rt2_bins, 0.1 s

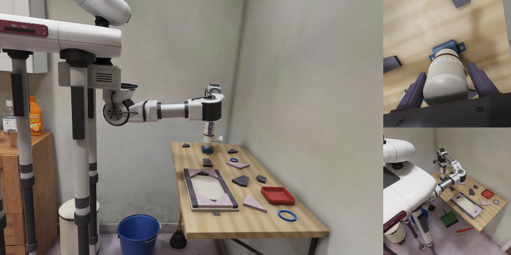R 723 232 127, 0 -1 -100, 30 95 -1, 68. Base. Camera 233 -1011 463, 29 93 -24, 96 -27 9

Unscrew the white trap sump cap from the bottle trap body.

0 128 128 128 128 128 87 97 128 128 128
